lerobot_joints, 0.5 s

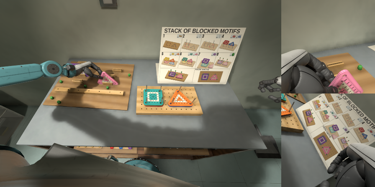R joints 79 71 -76 69 123 -56 -60, 556 -452 121, 8 9 -99, 71 69 12, 9, tips 18 30 107, 18 64 107, 7 43 74. L joints 70 79 -87 100 109 -13 22, 522 338 76, 12 -66 -75, -98 -17 0, 0, tips 15 -38 124, 23 -53 125, 6 -53 125. Torso joints 259. Base. Head 14 55. Camera 158 17 522, 56 14 -82, 24 -97 0
{"right_j1.pos": 79.0, "right_j2.pos": 70.6, "right_j3.pos": -75.6, "right_j4.pos": 69.5, "right_j5.pos": 123.0, "right_j6.pos": -55.5, "right_j7.pos": -60.0, "right_grip.pos": 10, "right_thumb_x.pos": 17.7, "right_thumb_y.pos": 29.5, "right_thumb_z.pos": 106.5, "right_index_x.pos": 17.7, "right_index_y.pos": 64.4, "right_index_z.pos": 107.4, "right_middle_x.pos": 6.6, "right_middle_y.pos": 43.4, "right_middle_z.pos": 73.9, "left_j1.pos": 69.7, "left_j2.pos": 79.1, "left_j3.pos": -87.4, "left_j4.pos": 100.0, "left_j5.pos": 109.2, "left_j6.pos": -13.2, "left_j7.pos": 21.8, "left_grip.pos": 0, "left_thumb_x.pos": 15.3, "left_thumb_y.pos": -38.4, "left_thumb_z.pos": 123.6, "left_index_x.pos": 23.4, "left_index_y.pos": -53.4, "left_index_z.pos": 124.8, "left_middle_x.pos": 6.2, "left_middle_y.pos": -53.3, "left_middle_z.pos": 125.0, "t1.pos": 258.6, "forward.pos": 0.0, "left.pos": 0.0, "turn_left.pos": 0.0, "pan.pos": 14.0, "tilt.pos": 55.0}

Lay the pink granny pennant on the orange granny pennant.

{"right_j1.pos": 79.0, "right_j2.pos": 70.6, "right_j3.pos": -75.6, "right_j4.pos": 69.5, "right_j5.pos": 123.1, "right_j6.pos": -55.5, "right_j7.pos": -60.0, "right_grip.pos": 10, "right_thumb_x.pos": 17.6, "right_thumb_y.pos": 29.5, "right_thumb_z.pos": 106.6, "right_index_x.pos": 17.7, "right_index_y.pos": 64.4, "right_index_z.pos": 107.4, "right_middle_x.pos": 6.6, "right_middle_y.pos": 43.7, "right_middle_z.pos": 73.5, "left_j1.pos": 73.3, "left_j2.pos": 81.2, "left_j3.pos": -87.0, "left_j4.pos": 102.8, "left_j5.pos": 104.2, "left_j6.pos": -16.6, "left_j7.pos": 28.4, "left_grip.pos": 0, "left_thumb_x.pos": 17.4, "left_thumb_y.pos": -55.5, "left_thumb_z.pos": 117.9, "left_index_x.pos": 21.4, "left_index_y.pos": -44.4, "left_index_z.pos": 120.8, "left_middle_x.pos": 5.5, "left_middle_y.pos": -44.7, "left_middle_z.pos": 120.8, "t1.pos": 258.7, "forward.pos": 0.0, "left.pos": 0.2, "turn_left.pos": 0.0, "pan.pos": 13.9, "tilt.pos": 55.0}
